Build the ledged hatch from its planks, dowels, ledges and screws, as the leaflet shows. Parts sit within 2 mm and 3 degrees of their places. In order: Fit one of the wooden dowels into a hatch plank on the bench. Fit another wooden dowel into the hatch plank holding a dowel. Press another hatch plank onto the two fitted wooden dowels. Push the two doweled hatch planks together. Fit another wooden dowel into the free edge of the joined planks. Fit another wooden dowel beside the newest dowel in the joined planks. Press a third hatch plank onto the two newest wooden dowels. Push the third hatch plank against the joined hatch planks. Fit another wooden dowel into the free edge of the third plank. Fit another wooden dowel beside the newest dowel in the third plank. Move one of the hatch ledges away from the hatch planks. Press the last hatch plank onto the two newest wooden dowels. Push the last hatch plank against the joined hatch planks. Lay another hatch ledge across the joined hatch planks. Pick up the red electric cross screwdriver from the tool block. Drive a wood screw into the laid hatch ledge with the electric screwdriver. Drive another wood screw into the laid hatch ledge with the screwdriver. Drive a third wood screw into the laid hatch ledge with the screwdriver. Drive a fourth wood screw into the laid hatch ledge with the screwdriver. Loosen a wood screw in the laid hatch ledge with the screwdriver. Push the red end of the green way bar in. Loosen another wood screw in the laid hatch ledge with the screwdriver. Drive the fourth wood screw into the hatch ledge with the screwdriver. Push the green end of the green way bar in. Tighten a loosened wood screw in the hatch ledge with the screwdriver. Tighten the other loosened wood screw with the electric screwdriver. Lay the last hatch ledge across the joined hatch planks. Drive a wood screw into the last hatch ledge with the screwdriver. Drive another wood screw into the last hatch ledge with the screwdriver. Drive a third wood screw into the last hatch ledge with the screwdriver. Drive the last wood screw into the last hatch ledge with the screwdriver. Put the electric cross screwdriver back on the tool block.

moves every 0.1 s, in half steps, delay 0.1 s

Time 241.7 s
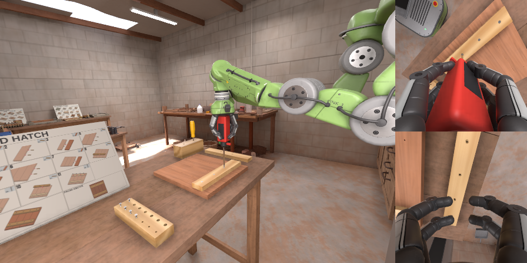C511 R539558493499600500546500589024t518480630i518520631m482520631r482480631e603505452 L524540430503600502400503493018t520516644i518482645m482483645r482517645e569501373

L503492500
hold
hold
hold
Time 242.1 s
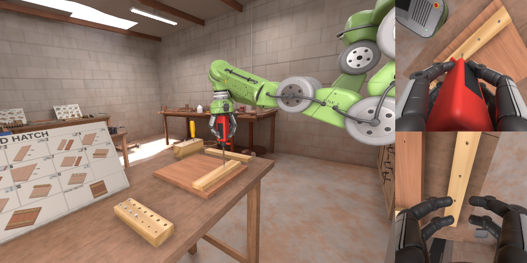C511 R539558494500600500546500589024t518480630i518520631m482520631r482480631e604505451 L523540431503600501400503493018t520516644i518482645m482483645r482518645e569499374

hold
hold
hold
L500498497
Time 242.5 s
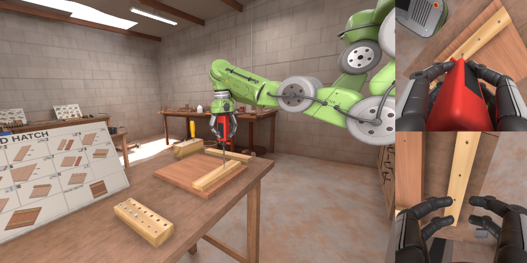C511 R539558494500600500546500589024t518480630i518520631m482520631r482480631e604505451 L524539431503600501400503494018t520516644i518482645m482483645r482518645e570499374

hold
hold
L502498499
L501498502
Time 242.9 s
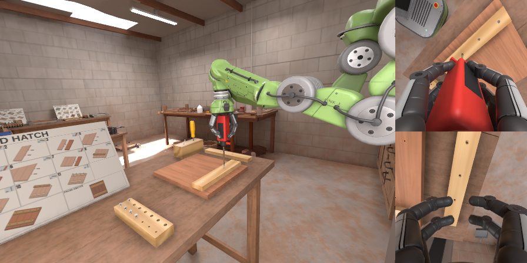C511 R539558493500600500546500589024t518480630i518520631m482520631r482480631e604505451 L523539431503600501400503494018t520516644i518482645m482483645r482518645e570499374

hold
L502500499
L502506496
L501510494
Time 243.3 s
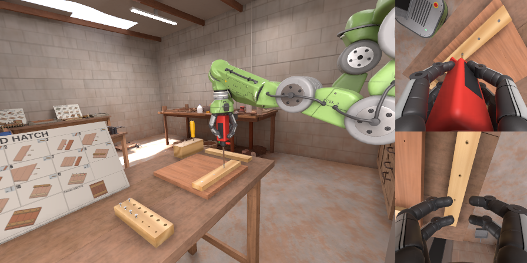C511 R539558494500600500546500589024t518480630i518520631m482520631r482480631e604505451 L523540431503600501400503494018t520516644i518482645m482483645r482518645e569500374

L502508496
L502510496
hold
hold
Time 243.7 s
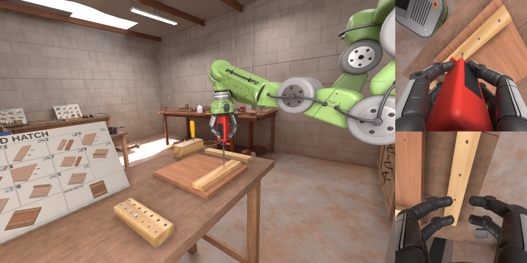C511 R539558493499600500546500589024t518480630i518520631m482520631r482480631e604505451 L523540431503600501400503494018t520516644i518482645m482483645r482518645e569500374

hold
hold
hold
hold
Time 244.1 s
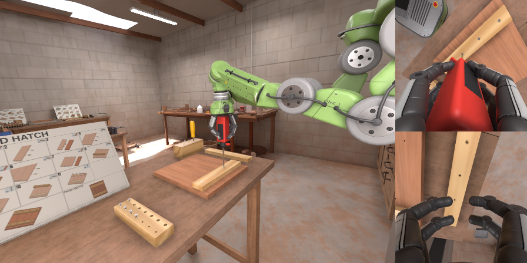C511 R539558494500600500546500589024t518480630i518520631m482520631r482480631e604505451 L523541431503600501400503493018t520516644i518482645m482483645r482518645e569500374

hold
hold
hold
L499498498
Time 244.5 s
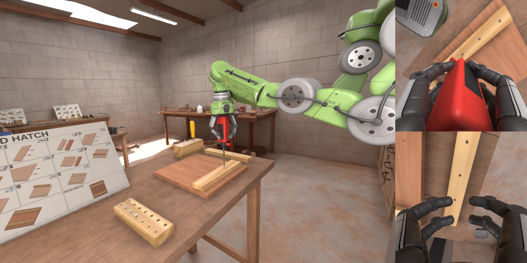C511 R539558493500600500546500589024t518480630i518520631m482520631r482480631e604505451 L523541431503600501400503493018t520516644i518482645m482483645r482518645e569500374

L500490500
L500490500
L502494499
L500502497
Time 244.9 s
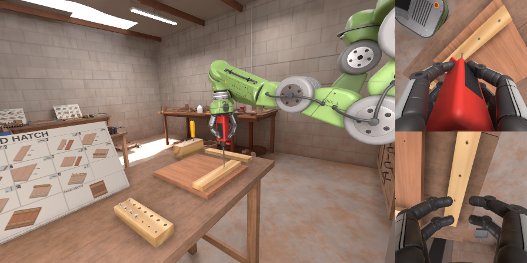C511 R539558494500600500546500589024t518480630i518520631m482520631r482480631e604505451 L523540432504600500400504493018t520516644i518482645m482483645r482518645e569499374

L502508496
hold
hold
L500504497
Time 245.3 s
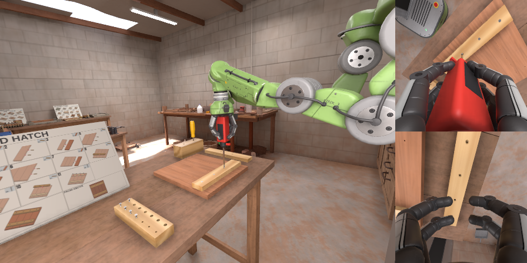C511 R539558493499600500546500589024t518480630i518520631m482520631r482480631e604505451 L523541431503600501400503493018t520516644i518482645m482483645r482518645e569500374

hold
L500506497
L502514493
L502524490
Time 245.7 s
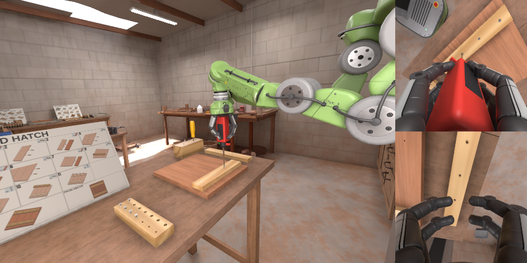C511 R539558493500600500546500589024t518480630i518520631m482520631r482480631e604505451 L523541431503600501400503493018t520516644i518482645m482483645r482518645e569500374

L502526490
hold
L499526496
L499528496
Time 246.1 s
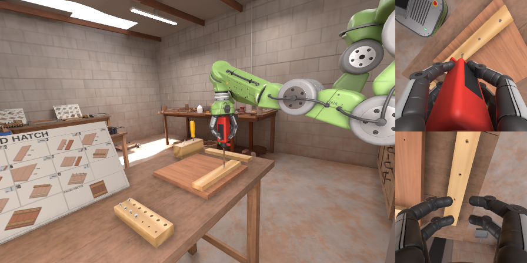C511 R540558493499600500546500589024t518480630i518520631m482520631r482480631e604505451 L524541431503600502400503493018t520516644i518482645m482483645r482518645e569501374

hold
L501528494497502500500
L501528494
L501528494
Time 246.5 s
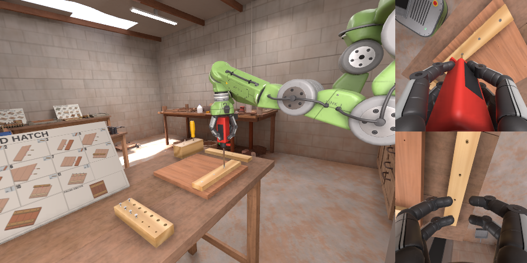C511 R539558493499600500546500589024t518480630i518520631m482520631r482480631e604505451 L523541431503600502400503494018t520516644i518482645m482483645r482518645e569502374

L501528494
L501528494
L501528494
L501528494
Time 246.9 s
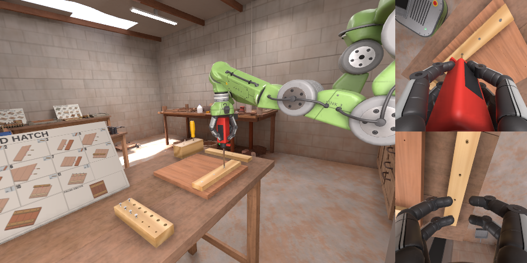C511 R539558493499600500546500589024t518480630i518520631m482520631r482480631e604505451 L523542431503600502400503494018t520516644i518482645m482483645r482518645e569502374

L501528494
L501528494
L501528494
L501528494
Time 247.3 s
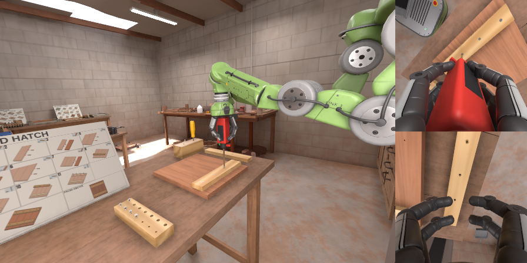C511 R539558493499600500546500589024t518480630i518520631m482520631r482480631e604505451 L523542431503600502400503493018t520516644i518482645m482483645r482518645e569502374

L501528494
L501528494
L501528494
L501528494
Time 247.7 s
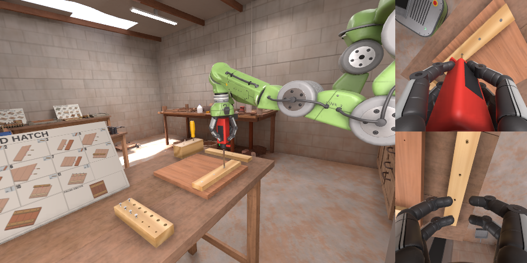C511 R539558493499600500546500589024t518480630i518520631m482520631r482480631e604505451 L523542431503600502400503493018t520516644i518482645m482483645r482518645e569502374

hold
L501528494
hold
L501528494
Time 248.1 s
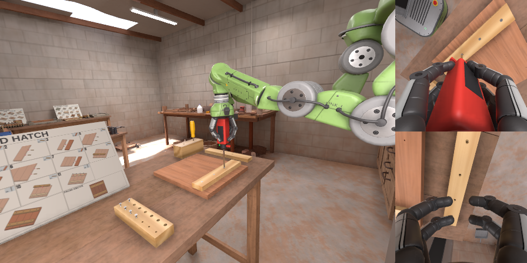C511 R539558493499600500546500589024t518480630i518520631m482520631r482480631e604505451 L523543431503600502400503493018t521516644i518482645m482483645r482518645e569503374

hold
L501528494
L502528496
hold
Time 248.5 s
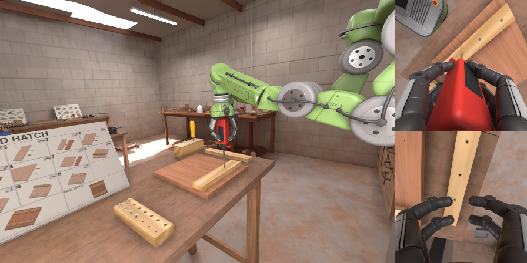C511 R539558493499600500546500589024t518480630i518520631m482520631r482480631e604505451 L523543431503600502400503493018t521516644i518482645m482483645r482518645e569503374

L502528493
L502528493
L501528494
hold
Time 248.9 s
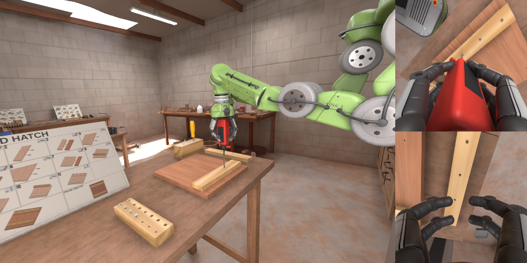C511 R539558493499600500546500589024t518480630i518520631m482520631r482480631e604505451 L523543431503600502400503493018t521516644i518482645m482484645r482518645e569503373

hold
hold
hold
hold
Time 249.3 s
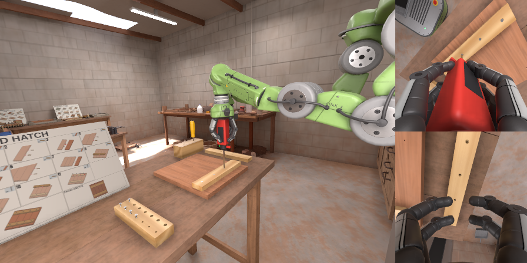C511 R539558493499600500546500589024t518480630i518520631m482520631r482480631e604505451 L523544431503600502400503492018t521516644i518482645m482484645r482518645e569503374

hold
hold
L502516496
L502506499
L501492502
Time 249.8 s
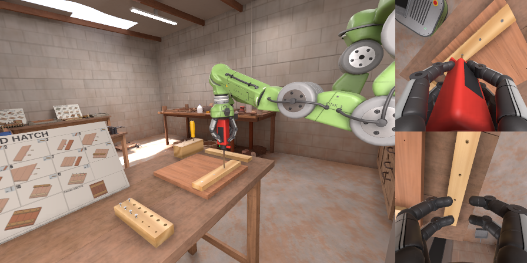C511 R539558493499600500546500589024t518480630i518520631m482520631r482480631e604505451 L523544431503600502400503492018t521516644i518482645m482484645r482518645e569503374

L500478500
L498460494
L491448486
L473458468
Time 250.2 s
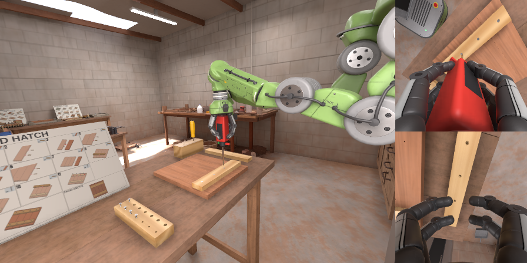C511 R539558494500600500546500589024t518480630i518520631m482520631r482480631e604505451 L522537430503600501400503494018t521516644i518482645m482483645r482518645e569498374

L451472447
L430484431
L420490423
L418496420
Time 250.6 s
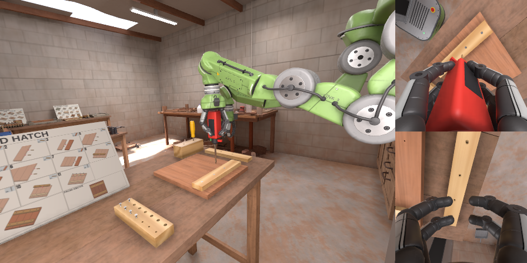C511 R539558494499600500546500589024t518480630i518520631m482520631r482480631e604505451 L511534420503600501400503494018t521516644i518482645m482483645r482518645e565495370

L419494419
L419494419e454496476
L421494420e450498477
L419494422e447496477
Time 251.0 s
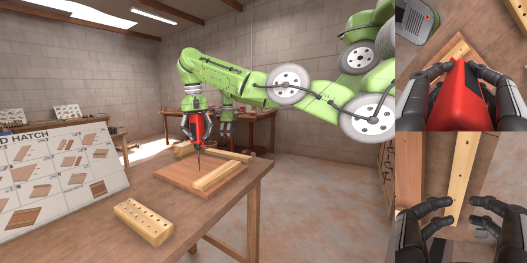C511 R539558493500600500546500589024t518480630i518520631m482520631r482480631e604506451 L492533402504600501400504494018t521516644i518482645m482483645r482518645e554493363

L418494420
L419494419
L421494420
L421492420
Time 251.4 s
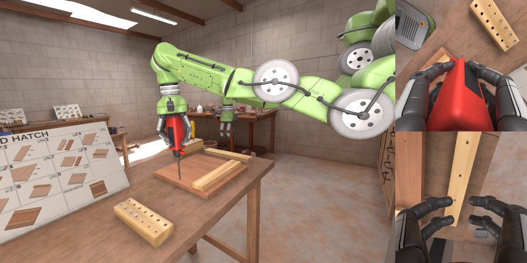C511 R539558493500600500546500589024t518480630i518520631m482520631r482480631e604506451 L477533387504600501400504494018t521516644i518482645m482483645r482518645e546491359

L419492422
L419492422
L420496423
L430502431
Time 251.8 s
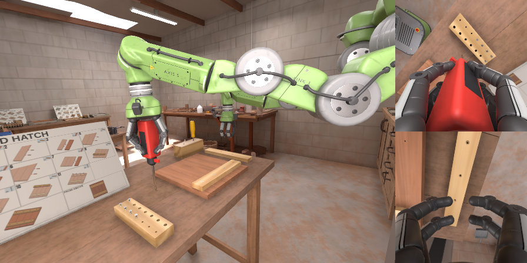C511 R539558493500600500546500589024t518480630i518520631m482520631r482480631e604506451 L458532369504600501400504494018t521516644i518482645m482483645r482518645e530484351

L443508444
L468520467
L490528488
L503522500
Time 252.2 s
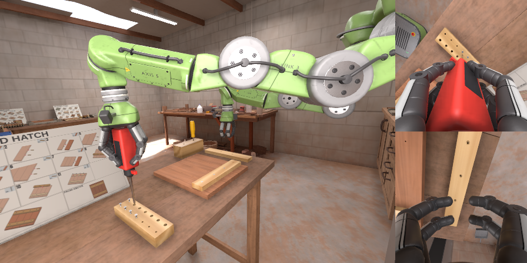C511 R539558493500600500546500589024t518480630i518520631m482520631r482480631e604506451 L450537361504600501400504494018t521516644i518482645m482483645r482518645e524483348

hold
hold
hold
hold
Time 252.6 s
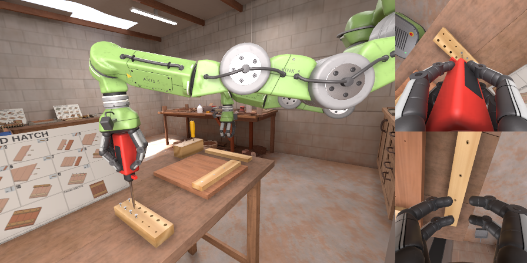C511 R539558493500600500546500589024t518480630i518520631m482520631r482480631e604506451 L450538361503600501400503494018t521516644i518482645m482483645r482518645e524485348

hold
L507496502
L510494502
hold
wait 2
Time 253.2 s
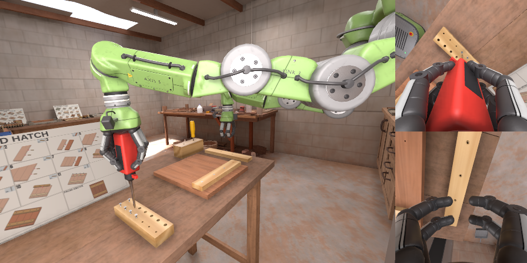C511 R539558493500600500546500589024t518480630i518520631m482520631r482480631e604506451 L450538361503600501400503494018t521516644i518482645m482483645r482518645e524485348

hold
L506504498
L506512495
L506516495
L505514496
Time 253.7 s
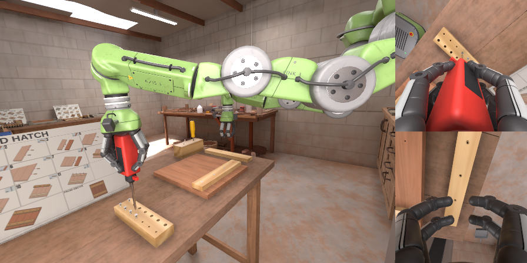C511 R539558493500600500546500589024t518480630i518520631m482520631r482480631e604506451 L450540361503600501400503494018t521516644i518482645m482483645r482518645e525486348

L504514499
L506512501
L508508501
L507506499
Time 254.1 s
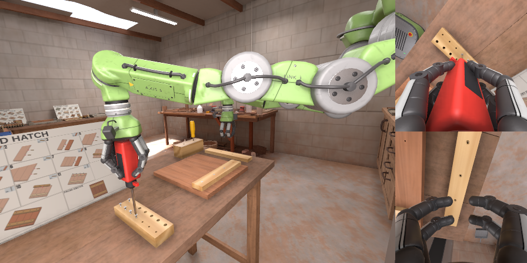C511 R539558493500600500546500589024t518480630i518520631m482520631r482480631e604506451 L450543360503600501400503494018t521516644i518482645m482483645r482518645e525489347

hold
L504508499
L504508499
L504506499
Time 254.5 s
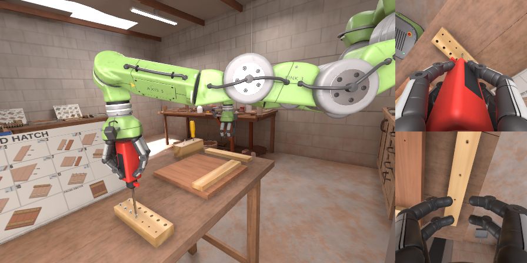C511 R539558493500600500546500589024t518480630i518520631m482520631r482480631e604506451 L451543360502600501400503494018t521516644i518482645m482483645r482518645e525489347

L504496499
L504482499
L502456499
L504432502
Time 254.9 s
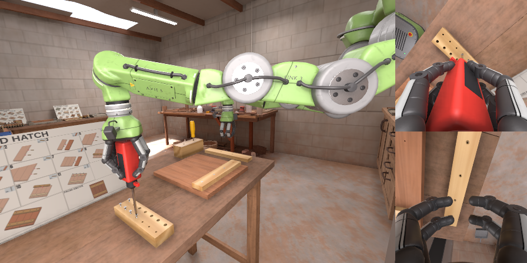C511 R539558493500600500546500589024t518480630i518520631m482520631r482480631e604506451 L451543360503600501400503494018t521516644i518482645m482483645r482518645e525489347

L516430510
L530444524
L554466546
L572482565
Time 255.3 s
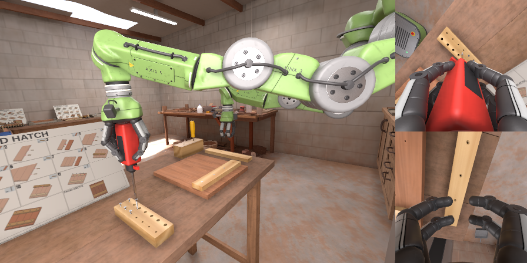C511 R539558493500600500546500589024t518480630i518520631m482520631r482480631e604506451 L453530363502600501400503494018t521516644i518482645m482483645r482518645e528482350

L584492579
L588492583
L590494584
L590494584
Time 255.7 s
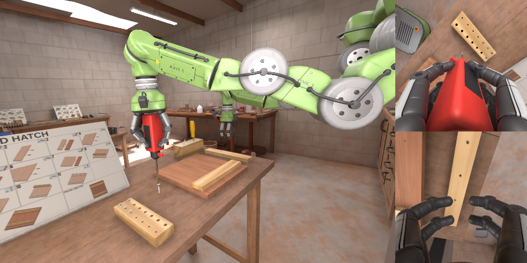C511 R539558493500600500546500589024t518480630i518520631m482520631r482480631e604506451 L469528380502600501400502494018t521516644i518482645m482483645r482518645e541487356

L589496582
L589496582
L588496583
L588494583
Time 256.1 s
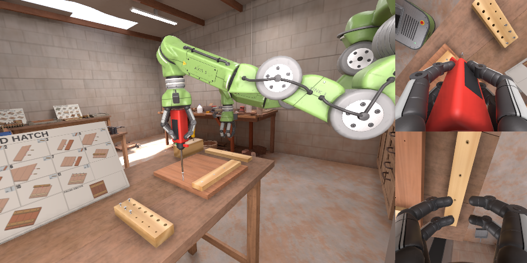C511 R539558493500600500546500589024t518480630i518520631m482520631r482480631e604506451 L487528397502600501400502494018t521516644i518482645m482483645r482518645e552490363

L588496583
L589496582
L588496580
L588494580
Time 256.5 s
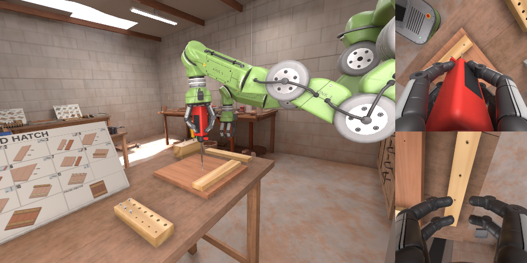C511 R539558493500600500546500589024t518480630i518520631m482520631r482480631e604506451 L504527414502600501400502494018t521516644i518482645m482483645r482518645e561491369

L585494580
L585494580
L586494579
L585494577
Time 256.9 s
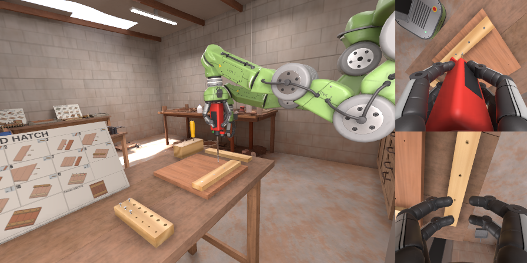C511 R539558493500600500546500589024t518480630i518520631m482520631r482480631e604506451 L521527431503600500400503494018t521516644i518482645m482483645r482518645e568491377

L577500571
L564510558
L538524533
L516532510e504524505
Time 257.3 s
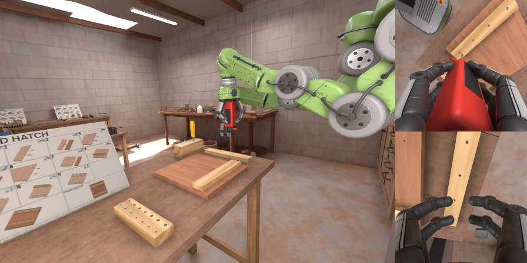C511 R539558494500600500546500589024t518480630i518520631m482520631r482480631e604506451 L536528446503600500400503494018t520516644i518482645m482483645r482518645e572493384

L503522497e500512497
hold
hold
hold
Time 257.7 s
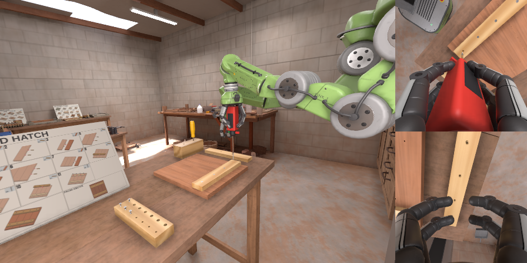C511 R539558493500600500546500589024t518480630i518520631m482520631r482480631e604505451 L536532446503600501400503494018t520516644i518482645m482483645r482518645e573495383

hold
hold
L499498496
L498498494
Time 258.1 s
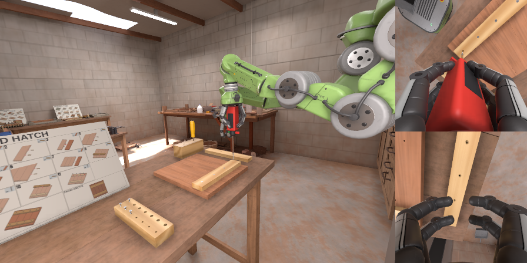C511 R539558494500600500546500589024t518480630i518520631m482520631r482480631e604505451 L536532446503600501400503494018t520516644i518482645m482483645r482518645e573495383

hold
hold
hold
L502504493
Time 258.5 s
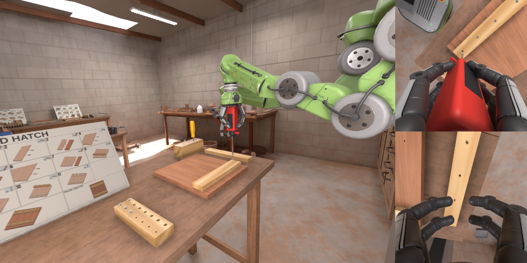C511 R539558494500600500546500589024t518480630i518520631m482520631r482480631e604505451 L536533446503600501400503494018t520516644i518482645m482483645r482518645e573495383

L502510490
L502514490
L502512496e499506498
L502516496e499506498
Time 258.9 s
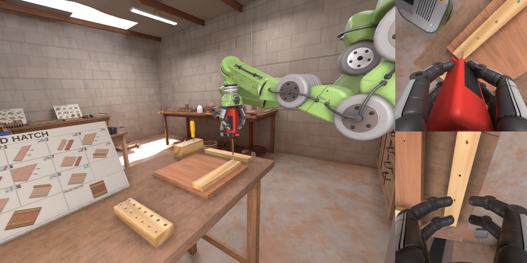C511 R539558494500600500546500589024t518480630i518520631m482520631r482480631e604505451 L536536445503600501400503494018t520516644i518482645m482483645r482518645e573498382

L500518497e499508498
L500522497e499516498
L500522497t498470484i499544472m499543471r499458474
L502514496i499544472m499543471r499458474
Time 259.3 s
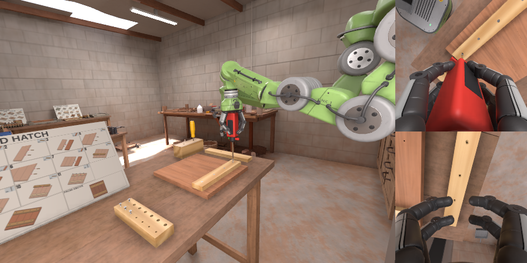C511 R539559494500600500546500589024t518480630i518520631m482520631r482480631e604506451 L536540445503600501400503494018t521516644i518482645m482483645r482518645e573500382

Li499544472m499543471r499458474
Li499544472m499543471r499458474
Li499544472m499543471r499458473
Li499544472m499543471r499458473
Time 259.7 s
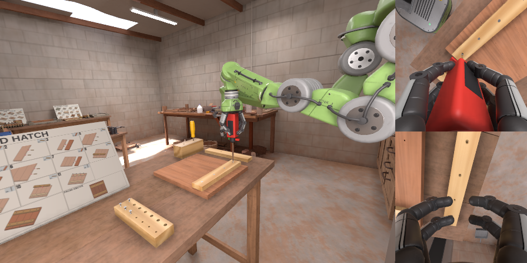C511 R539558493499600500546500589024t518480630i518520631m482520631r482480631e604506451 L536540445503600501400503494018t521516644i518482645m482483645r482518645e573500382

Li499544472m499543471r499458473
Li499544472m499543471r499458473
L500502497t498470483i499544472m499543471r499458473
L500496500i499544472m499543471r499458473
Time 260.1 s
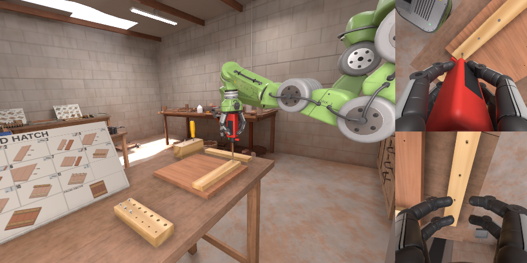C511 R539558493500600500546500589024t518480630i518520631m482520631r482480631e604506451 L536540445503600501400503494018t521516645i518482645m482483645r482518645e573500382

L500494500i499544472m499543471r499458473
Li499544472m499543471r499458473
L502500496i499544472m499543471r499458473
L502506493i499544472m499543471r499458473
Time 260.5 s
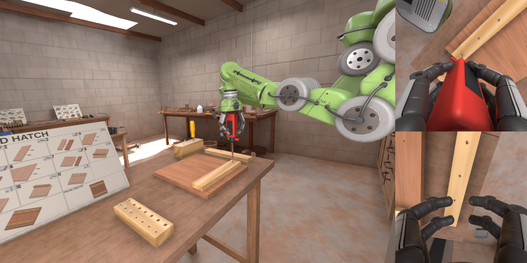C511 R539559494500600500546500589024t518480630i518520631m482520631r482480631e604506451 L536540446503600501400503494018t521516644i518482645m482483645r482518645e573500382

L501506494i499544472m499543471r499458473
Li499544472m499543471r499458473
L500506497i499544471m499543470r499458473
Li499544472m499543471r499458473
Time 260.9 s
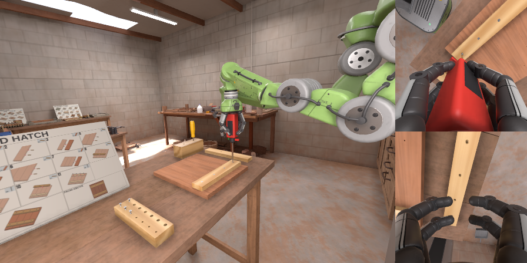C511 R539558493500600500546500589024t518480630i518520631m482520631r482480631e604506451 L536540445503600501400503494018t521516644i518482645m482483645r482518645e573500382

Li499544472m499543471r499458473
Li499544472m499543470r499458473
Li499544472m499543470r499458473
L501512494i499544472m499543470r499458473
